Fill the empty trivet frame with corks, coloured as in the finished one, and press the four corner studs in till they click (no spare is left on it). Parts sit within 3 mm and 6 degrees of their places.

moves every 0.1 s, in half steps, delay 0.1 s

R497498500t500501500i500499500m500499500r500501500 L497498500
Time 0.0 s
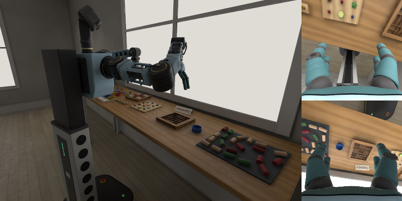C517 R535545468500600500419500559112t519434631i519566631m481566631r481434631e511523404 L471555548500600500581500442111t519566631i519434631m481434631r481566631e400510578

Rt500512500i500488500m500488500r500512500 L491494498
L484484495
Rt500511499i500489499m500489499r500511499 L473470492
R496498499t500511499i500490499m500490499r500510499 L463456489
Rt500512500i500489500m500489500r500511500 L454446487
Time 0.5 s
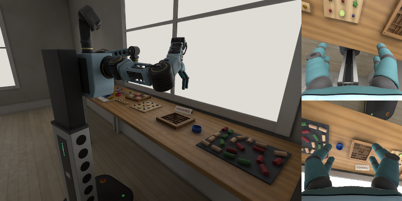C517 R536545468500600500419500559089t519448631i519553631m481553631r481447631e511523404 L468552547500600500581500441111t519566631i519434631m481434631r481566631e399509578

Rt500513500i500488500m500488500r500512500 L451442488
Rt500506500i500488500m500488500r500512500 L456448489e475472506
Rt500505500i500495500m500495500r500505500 L463456492e476462502
Rt500504500i500495500m500495500r500505500 L475472493e480466500
Rt500507499i500492499m500492499r500508499 L485484496
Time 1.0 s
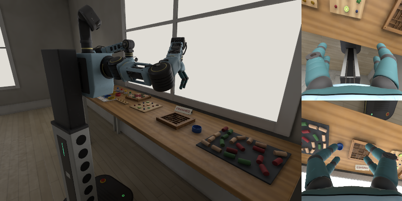C517 R535545468500600500419500559062t519461631i519539631m481539631r481461631e511523404 L459541545501600500581500442111t519566631i519434631m481434631r481566631e393503580

Rt500519496i500472494m500472494r500528494
Rt500507500i500489499m500489499r500511499
Rt500494501i500506501m500506501r500494501
hold
hold
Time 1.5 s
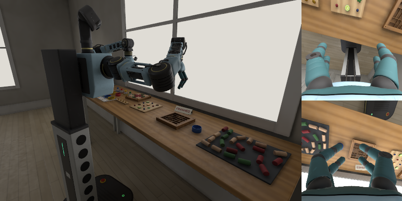C517 R535545468500600500419500559044t519468631i519528630m481528630r481472630e511523404 L459540545500600500581500441111t519566631i519434631m481434631r481566631e392500580

L496500499
R494496498 L494498498
hold
hold
L496500499
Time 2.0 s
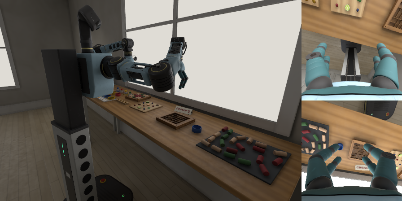C517 R535545468500600500419500559056t519464631i519535631m481535631r481465631e511523404 L458540544500600500581500441111t519566631i519434631m481434631r481566631e392500580

hold
hold
B500499501
B497494505
B492485513
R498500496 B486475522
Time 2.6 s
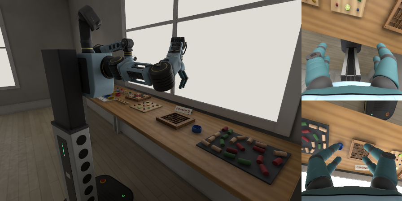C517 R536545469500600500418500557056t519464631i519535631m481535631r481465631e513523403 L458540544500600499582500443111t519566631i519434631m481434631r481566631e391500577

B481465530
B477456537
B474449543
B472444548
B471441551
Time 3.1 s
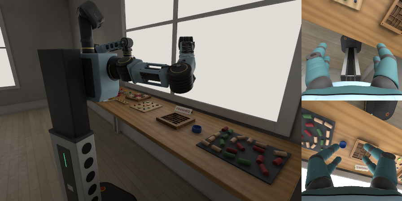C517 R546545464500600500412500547056t519464631i519535631m481535631r481465631e529523397 L460540528500600500588500453111t519566631i519434631m481434631r481566631e389500558

B470440552
B471441551
B472443549
B473447545
B476453540
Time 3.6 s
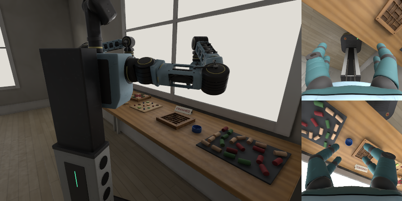C517 R565545460500600500404500528056t519464631i519535631m481535631r481465631e563523392 L467540507500600500596500472111t519566631i519434631m481434631r481566631e392500518

B480461534
B484470526
B489480517
B495490509
hold
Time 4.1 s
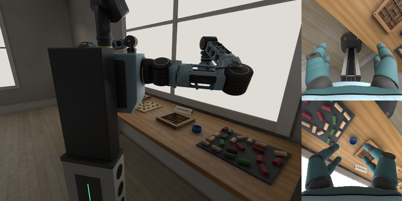C517 R572545460500600500402500520056t519464631i519535631m481535631r481465631e576523392 L471540498500600500598500480111t519566631i519434631m481434631r481566631e395500503

hold
hold
hold
hold
hold
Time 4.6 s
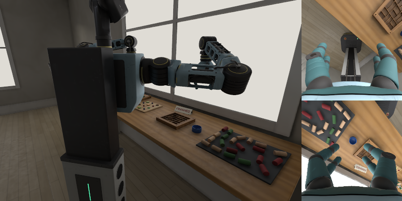C517 R572545461500600500402500520056t519464631i519535631m481535631r481465631e576523392 L470540498500600500598500480111t519566631i519434631m481434631r481566631e395500503

hold
hold
hold
R497500500
R499504504501498498500
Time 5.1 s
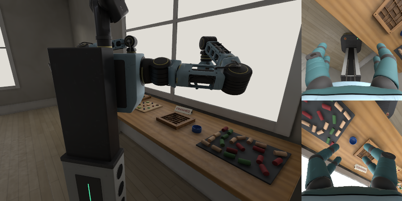C517 R572545461500600500402500520056t519464631i519535631m481535631r481465631e577523392 L470540498500600500598500480111t519566631i519434631m481434631r481566631e395500503

R499512514501494496500
R497518523502490494500
R497526530502486491500e504500521
R498532539503482490500e506500525
R497536546504478485500e506500528
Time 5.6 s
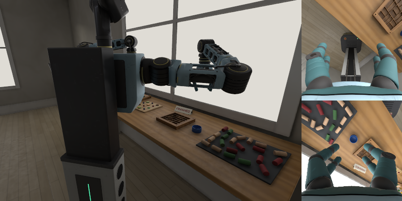C517 R572549465503600501401503514056t519464631i519535631m481535631r481465631e577523394 L470540498500600500598500480111t519566631i519434631m481434631r481566631e395500503

R500542553505474484500e506498532
R499546557505470481500e507492533
R502550560504466475500e506490535
R504554561505462471500
R507556560503456467500
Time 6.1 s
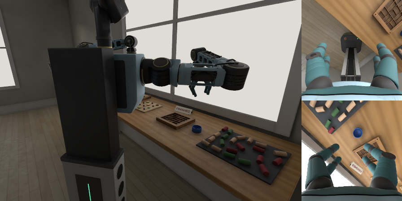C517 R573559477517598505402517493056t519464631i519536631m481536631r481464631e579522401 L470540498500600500598500480111t519566631i519434631m481434631r481566631e395500503

R511556559502452464500
R516554558500446460500e504480538
R522554550499442456500
R530550543495438451500e500454530 Le503498500
R538548532492434448500e497446520
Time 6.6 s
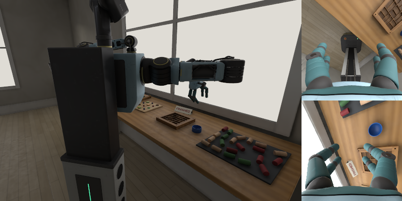C517 R578572491542589516423544455056t519464631i519536631m481536631r481464631e580517410 L470540498500600500598500480111t519566631i519434631m481434631r481566631e395500503

R555540524487430445500e494430518
R575538507480424437500e491426508
R583530493476426439500e488430499
R582516482477430442500
R588500477475432443500e483436479
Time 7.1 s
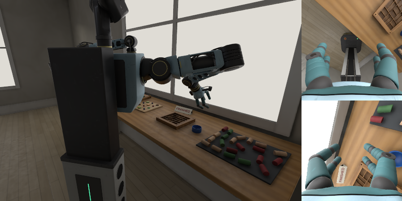C517 R590579495561573531472557423056t519464631i519536631m481536631r481464631e579506412 L470540498500600500598500480111t519566631i519434631m481434631r481566631e395500503

R594482473477432445500e480436467
R598460474483430447500e475440451
R597432479491430450500e471446432
R588406484500430454500e468460417
R574394486504434462500e468476407
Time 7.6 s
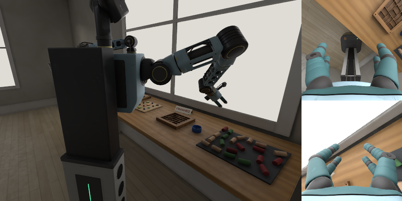C517 R611571491563552557536545419056t519464631i519536631m481536631r481464631e574492404 L470540498500600500598500480111t519566631i519434631m481434631r481566631e395500503

R559398475502440471500
R550418455494448478500
R546448430483458482500
R546480407475468486500
R548508385466478492500e473542424
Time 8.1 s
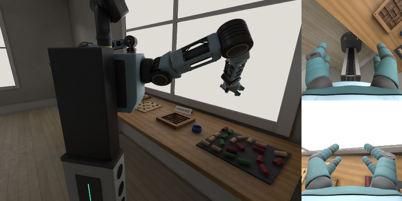C517 R624554483544544578573532440056t519464631i519536631m481536631r481464631e567491384 L470540498500600500598500480111t519566631i519434631m481434631r481566631e395500503

R546532371460488497500e474548432
R544552360456496501500e475552441
R540568356456504504500e479554451
R533574359457508507500e480556457
R524576367459510511500e484556465
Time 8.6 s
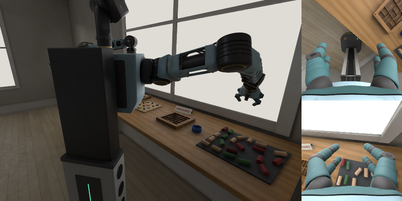C517 R634565452539567563577513438056t519464631i519536631m481536631r481464631e559504367 L470540498500600500598500480111t519566631i519434631m481434631r481566631e395500503

R517574377461512511500e487548475
R510568392466514512500e489542481
R503560407470512510500e491538485
R500550424474512511500e493534490
R497538442481508508500e496530492
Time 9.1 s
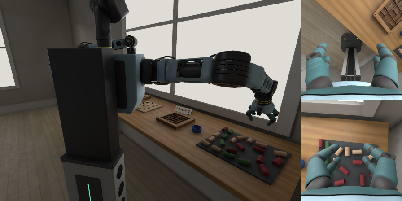C517 R637580430538582543572503430056t519464631i519536631m481536631r481464631e557512362 L470540498500600500598500480111t519566631i519434631m481434631r481566631e395500503

R496526459486506505500e498522496
R497512478492504504500
R496506489
hold
R498498499
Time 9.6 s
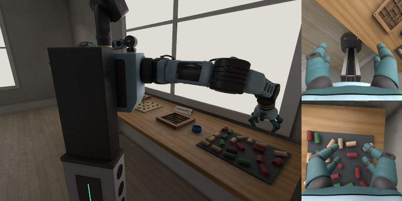C517 R636585423536587534569500427056t519464631i519536631m481536631r481464631e556516361 L470540498500600500598500480111t519566631i519434631m481434631r481566631e395500503

hold
hold
R497510498
R497526498
R498546499500500497500
R498560499
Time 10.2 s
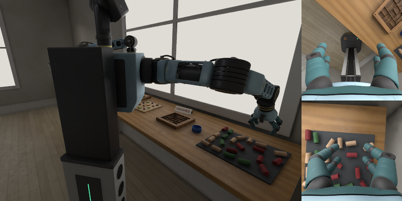C517 R636587423536587534569500427056t519464631i519536631m481536631r481464631e556517361 L470540498500600500598500480111t519566631i519434631m481434631r481566631e395500503

R497568500e516522512
R498570499e512528514
R498560499e513526513
R498544499e510516513
R497524498
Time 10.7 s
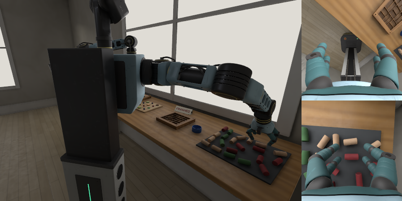C517 R637603423537587534569499427056t519464631i519536631m481536631r481464631e559522364 L470540498500600500598500480111t519566631i519434631m481434631r481566631e395501503

hold
hold
hold
hold
R500512500
R500524503502502501500t500505500i500495500m500495500r500505500
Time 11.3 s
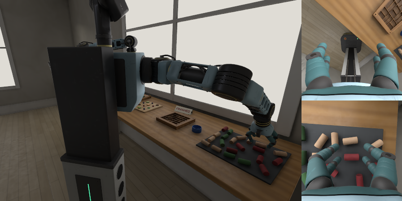C517 R636604423537587534569499427056t519464631i519536631m481536631r481464631e560522365 L470540498500600500598500480111t519566631i519434631m481434631r481566631e395499503

R500530503
R499526502t500501500i500499500m500499500r500501500
R500518500t500504500i500494499m500494499r500506499
R498512499t500500501i500499500m500499500r500501500
Rt500504500i500494499m500494499r500506499
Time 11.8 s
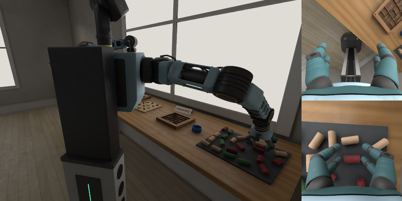C517 R637610423536587534568500427046t519469631i519531631m481531631r481469631e562524367 L470540498500600500598500480111t519566631i519434631m481434631r481566631e395499503

Rt500501500i500501500m500499500r500501500
Rt500500499
Rt500499500
hold
Rm500499500r500501500
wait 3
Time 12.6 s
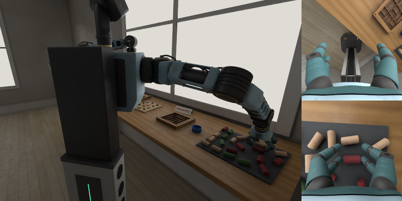C517 R637610423537587534568500427045t519469631i519531631m481531631r481469631e562524367 L470540498500600500598500480111t519566631i519434631m481434631r481566631e395499503

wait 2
R496484499
R494466501r500502500
R487446510501506498500e490478487
R473434522500512500500m500498500e488468483
R451438548500522500500e491466488
R428450568500532500500e498472499
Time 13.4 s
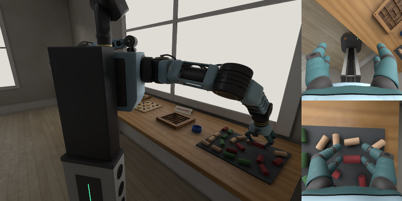C517 R635602426538586533565500424045t519469631i519531631m481531631r481469631e560519364 L470540498500600500598500480111t519566631i519434631m481434631r481566631e395500503

R414466585500540500500e508492506
R408482591500544500500
R408490593501546498500r500502500
R407496592501546498500
R407496592503546500500
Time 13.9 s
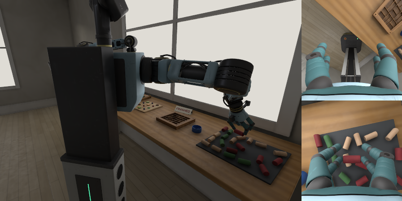C517 R617596444546587519540499408046t519469631i519531631m481531631r481469631e564519369 L470540498500600500598500480111t519566631i519434631m481434631r481566631e395499503

R407496592502546501500e561518592
R405496591502546501500m500497500e562514613
R404496592500546500500e558512631
R404498592500546500500e551500650
R405498591500546500500r500503500e539490663
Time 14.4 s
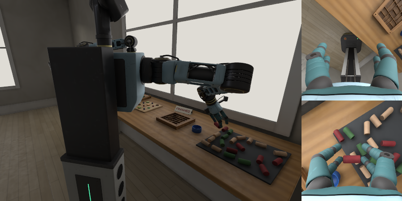C517 R597596464550586503506500400046t519469631i519531631m481531631r481469631e577522394 L470540498500600500598500480111t519566631i519434631m481434631r481566631e395499503

R405498591500546500500e519484669
R403496590500544500500e504486669
R402498591502544501500r500503499e486490666
R402498591502544501500
R402498591502544501500
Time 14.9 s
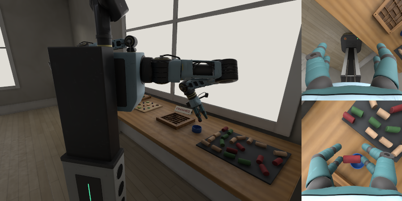C517 R577596484549586486473500404046t519469631i519531631m481531631r481469631e578519430 L470540498500600500598500480111t519566631i519434631m481434631r481566631e395499503

R402498591502544501500
R402498591502544501500m500497499
R403498590502544501500
R403502590502542501500
R406508587502542501500
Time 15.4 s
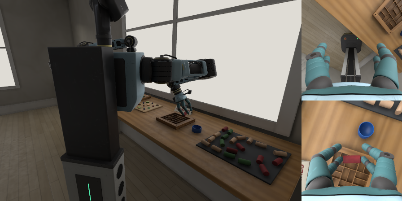C517 R558596502542586472445500416046t519469631i519531631m481531631r481469631e568521453 L470540498500600500598500480111t519566631i519434631m481434631r481566631e395499503

R416518577502536501500
R428524564503530500500
R450530545503520500500
R471532525503512500500
R487524510r500503500
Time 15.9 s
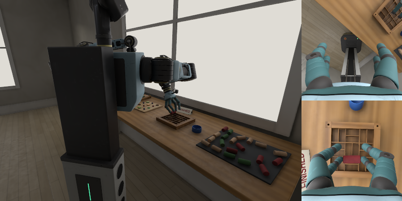C517 R540601518533586462424500435046t519469631i519531631m481531631r481469631e547529471 L470540498500600500598500480111t519566631i519434631m481434631r481566631e395499503

hold
hold
R500498497500500500500
R500498497
hold
hold
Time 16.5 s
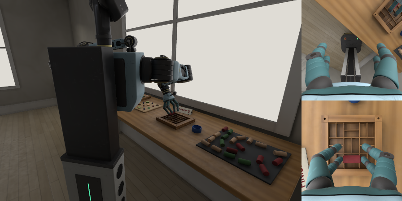C517 R539603519532587462423500436046t519469631i519531631m481531631r481469631e546530472 L470540498500600500598500480111t519566631i519434631m481434631r481566631e395499503

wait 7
Rm500497500r500504499
R500500497
R500504497
R501510496m500497500
R501512496
R501512496r500503500
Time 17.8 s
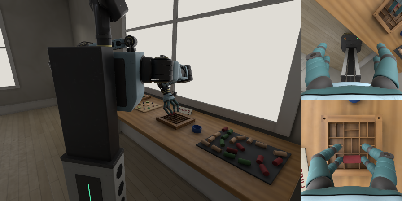C517 R540604519532587462423500436046t519469631i519531631m481531631r481470631e546530472 L470540498500600500598500480111t519566631i519434631m481434631r481566631e395499503

R501512496
R500512497
R500512497m500496499
R497512498r500502500
R498512496
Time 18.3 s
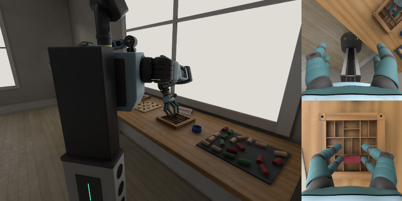C517 R540607519532587462423500436046t519469631i519531631m481531631r481470631e545531472 L470540498500600500598500480111t519566631i519434631m481434631r481566631e395499503

R500510497t500499500i500501500m500498500r500501500
R500506497t500495500i500505500m500503500r500497500
R498502499m500504500r500496499
Rm500504500r500496499
Rm500503500r500497500
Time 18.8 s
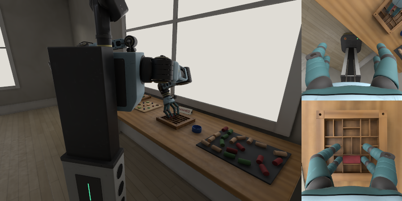C517 R540609519532587462423500436052t519466631i519534631m481533631r481467631e544533472 L470540498500600500598500480111t519566631i519434631m481434631r481566631e395499503

hold
Rm500502500
hold
Rm500501500
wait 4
R500498497
hold
hold
R500496497
R500484497
R501466496
